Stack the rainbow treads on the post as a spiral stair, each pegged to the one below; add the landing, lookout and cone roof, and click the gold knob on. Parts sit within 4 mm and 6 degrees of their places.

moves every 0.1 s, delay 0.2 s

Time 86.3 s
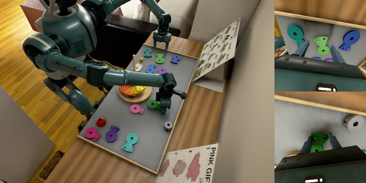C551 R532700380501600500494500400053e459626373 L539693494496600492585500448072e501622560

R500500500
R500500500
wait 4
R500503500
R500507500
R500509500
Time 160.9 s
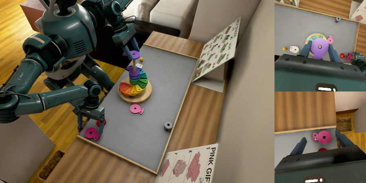C551 R442692346484588456406500533097e390619332 L495637415541588477451500413055e503586496

hold
R500505501 L500507500
R499512501e502509499 L500515500501500500500
R500520500e503515498 L500528500e503506495
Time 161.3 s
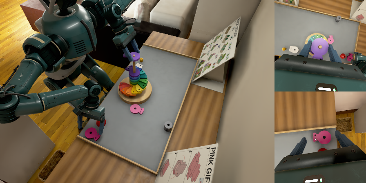C551 R442692346484588456406500533097e390619332 L496639415541588477451500413055e504586496

R500525500e504517498 L500538500
R500521500e504514499 L500539500
R500514500e503510500 L500534500
R500507500 L500524500
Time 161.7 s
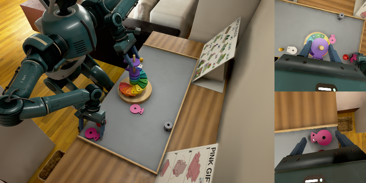C551 R442700346484588456406500533097e392624331 L496650415541588478451501413055e505589494

L500515500
L500510501
L500508500
L500505500
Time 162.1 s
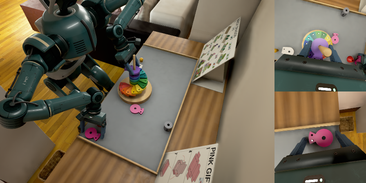C551 R442704346484588456406500533097e393627331 L496662415541588478451501413055e507594491

hold
hold
R500500500501500500460 L500501500500500500521
R500500500501500500460
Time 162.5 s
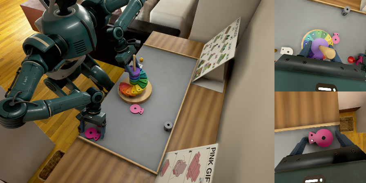C551 R442704346484588456406500533097e392627331 L496664415541588477451500413055e508595491

R500500500500500500460
R500500500500500500460
R500500500500500500460
R500500500500500500490
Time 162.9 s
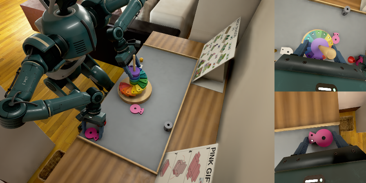C551 R442704346484589456406500533078e392627331 L496664415541588477451500413076e508595491

R500496500500500500490 L499497501
R500490500500500500490 L496492502
R502479503500499500500 L491483505
R506466507500497500500 L486473509
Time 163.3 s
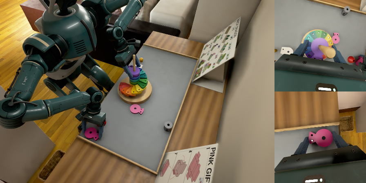C551 R442702346484589456406500533077e392627331 L495663415541588477451501413076e508595491

R513454513499488500500 L482470519501496501500
R520448520499474501500 L479474532502489504500
R523449523500461501500e500478503 L480484542502479507500
R523455522500453500500e489482503 L483496549503470510500e495488520
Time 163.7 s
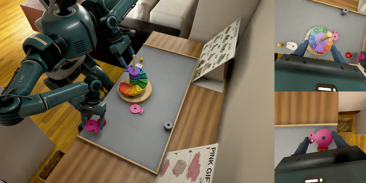C551 R446686351491588454402500520077e391622331 L489652422541589480455501411076e505589495

R522461521500450500500e481490501 L489509549502464512500
R521464521500448500500e476496501 L498522545501461513500
R520465522500447500500e475499502 L507534540499458514500
R519465523500447500500 L514543534496454515500
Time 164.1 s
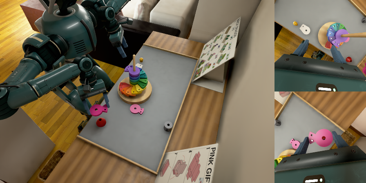C551 R456667360523589459413500450077e388615333 L483652442532595499499499400076e504585504

R519466525500448500500 L519548529494453514500
R519466526500448500500 L522551525492455512500
R518467527500447500500 L522548521493464509500
R516468528500447500500e512490501 L519543517495477505500
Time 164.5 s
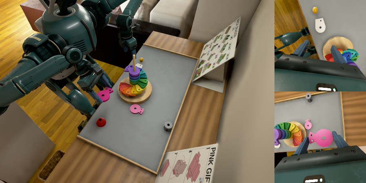C551 R464651371545589488475500403077e380615333 L490671456508600506563500422076e511596519

R516469528500447500500 L515535512497489501500
R516470529500447499500 L509526508
R515473531500447500500 L505517504500499500500
R516475532500447500500 L502509501e501501498
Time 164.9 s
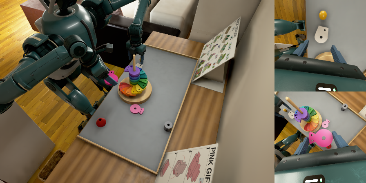C551 R472637383540589524552500415077e385611334 L497689463500600500584500445076e513609531

R519479536500448500500 L501504500
R523485541501449500500e568488525 L500501500
R526493544501457500500e565491531
R528500544500471499500e556494533
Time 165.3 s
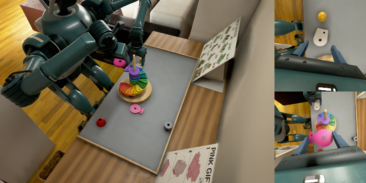C551 R480626398510588546597501477077e408605338 L498692463500600500584500446076e514611531

R523507536500484499500e540498527
R515512523500494499500
R508514511
R503511504
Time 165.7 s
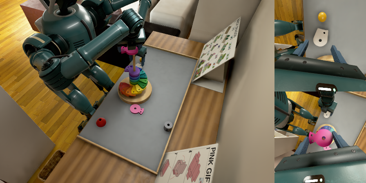C551 R491627415491588546599501517077e433602351 L498692463500600500584500445076e514611531

R501506501
R500502499
R500501499
hold
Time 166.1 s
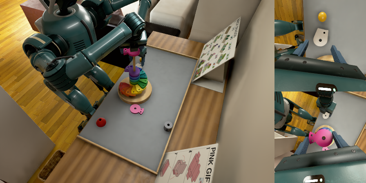C551 R492631417492588547599500516077e436604352 L498692463500600500584500445076e514611532

hold
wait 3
R500505501
R499510502
R500512501
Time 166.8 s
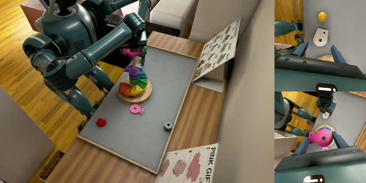C551 R492631417492588547599500516077e435604351 L498692463500600500584500445076e514611532

R500511500
R500511500
R500511500
R499507500
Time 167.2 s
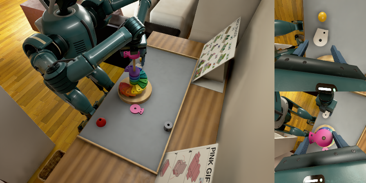C551 R492636418493588547599500516077e435606351 L498692463500600500584500445076e514611532

hold
hold
R500506500
R500514500
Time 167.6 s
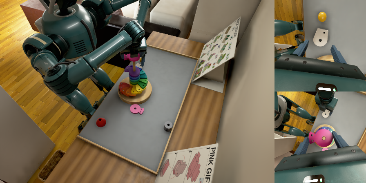C551 R492639418493588547599500516077e435608350 L498692463499600500584501445076e514611532

R500525500
R499534500
R499535500e499514495
R499530500e500511497
